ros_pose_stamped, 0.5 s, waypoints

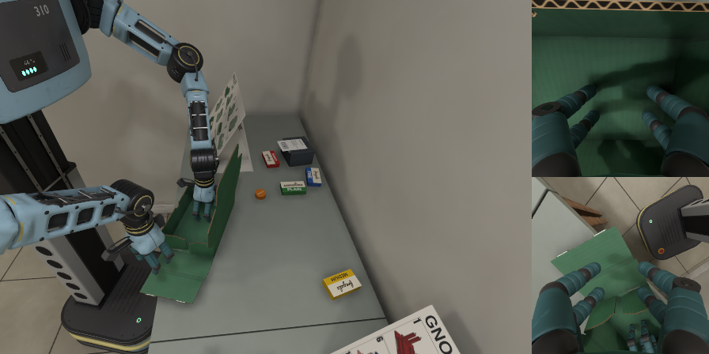R 364 -173 899, 0 3 -100, -89 45 2, 44, tips 18 -31 131, 19 29 132, -19 29 132, -19 -29 131. L 415 77 817, 0 0 -100, 0 100 0, 59, tips 19 39 131, 19 -36 131, -19 -35 130, -19 37 130. Base. Camera 662 -506 1524, -7 75 -66, 98 17 8
right_pose: {position: {x: 0.3638, y: -0.1730, z: 0.8986}, orientation: {x: -0.523, y: 0.852, z: 0.013, w: 0.007}}
right_gripper: {position: 0.0436}
right_thumb: {thumb_x: 0.0183, thumb_y: -0.0309, thumb_z: 0.1313}
right_index: {index_x: 0.0186, index_y: 0.0288, index_z: 0.1316}
right_middle: {middle_x: -0.0186, middle_y: 0.0291, middle_z: 0.1317}
right_ring: {ring_x: -0.0186, ring_y: -0.0293, ring_z: 0.1314}
left_pose: {position: {x: 0.4152, y: 0.0773, z: 0.8167}, orientation: {x: 0.001, y: -1.000, z: 0.001, w: 0.002}}
left_gripper: {position: 0.0589}
left_thumb: {thumb_x: 0.0185, thumb_y: 0.0388, thumb_z: 0.1306}
left_index: {index_x: 0.0186, index_y: -0.0363, index_z: 0.1307}
left_middle: {middle_x: -0.0186, middle_y: -0.0352, middle_z: 0.1305}
left_ring: {ring_x: -0.0186, ring_y: 0.0368, ring_z: 0.1304}
base: {forward: 0.0000, left: 0.0000, turn_left: 0.000}

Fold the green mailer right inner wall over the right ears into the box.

right_pose: {position: {x: 0.3524, y: -0.2299, z: 0.8880}, orientation: {x: -0.229, y: 0.965, z: 0.130, w: -0.016}}
right_gripper: {position: 0.0514}
right_thumb: {thumb_x: 0.0183, thumb_y: -0.0343, thumb_z: 0.1313}
right_index: {index_x: 0.0186, index_y: 0.0345, index_z: 0.1314}
right_middle: {middle_x: -0.0186, middle_y: 0.0338, middle_z: 0.1313}
right_ring: {ring_x: -0.0186, ring_y: -0.0336, ring_z: 0.1310}
left_pose: {position: {x: 0.4143, y: 0.0788, z: 0.8074}, orientation: {x: 0.000, y: -1.000, z: -0.001, w: 0.006}}
left_gripper: {position: 0.0634}
left_thumb: {thumb_x: 0.0185, thumb_y: 0.0404, thumb_z: 0.1308}
left_index: {index_x: 0.0186, index_y: -0.0397, index_z: 0.1315}
left_middle: {middle_x: -0.0186, middle_y: -0.0397, middle_z: 0.1313}
left_ring: {ring_x: -0.0186, ring_y: 0.0392, ring_z: 0.1315}
base: {forward: 0.0000, left: 0.0001, turn_left: 0.000}
